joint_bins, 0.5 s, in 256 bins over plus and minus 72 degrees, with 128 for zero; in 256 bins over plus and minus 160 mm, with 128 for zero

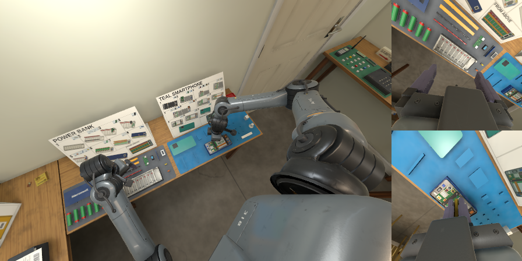R joints 13 64 -47 108 -67 -34 80, 302 -359 92, 0 0 -100, 57 -82 0, 12. L joints 17 -7 -16 94 -6 -112 23, 495 87 221, 0 0 -100, 0 -100 0, 94. Torso joints 593. Base. Head -52 66. Camera 197 -47 901, 25 -32 -91, -79 -62 0

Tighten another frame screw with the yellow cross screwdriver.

136 130 117 128 131 131 23 22 128 128 128 128 128 128 128 255 128 128 128 128 128 128
